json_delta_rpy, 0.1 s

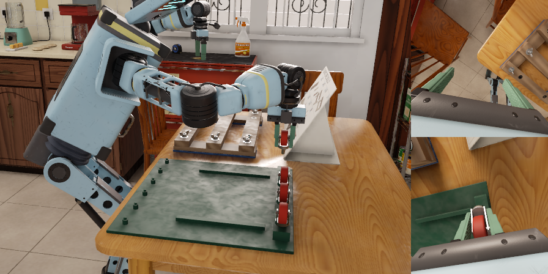R 521 -456 877, 0 1 -100, 91 -41 0, 32. L 449 377 1020, 1 0 -100, 0 -100 0, 110. Base. Camera -22 -1631 1338, 23 92 -33, 97 -24 2

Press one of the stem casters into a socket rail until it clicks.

{"right": {"position": {"x": 4.2, "y": 25.3, "z": 3.2}, "grip": 0.18}}
